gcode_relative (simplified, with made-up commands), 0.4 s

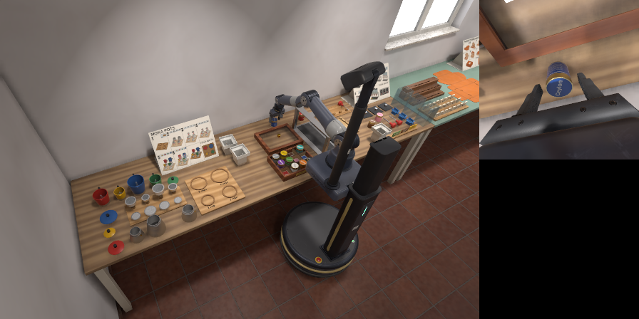R 750 14 58, 20 0 -98, 0 100 0, 73. Base. Camera -758 1133 1510, 61 -33 -72, -46 -89 1

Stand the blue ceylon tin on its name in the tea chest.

G91 G1 X0.4 Y-0.1 Z0.0 A0.0 B0.0 C0.0 S29.2
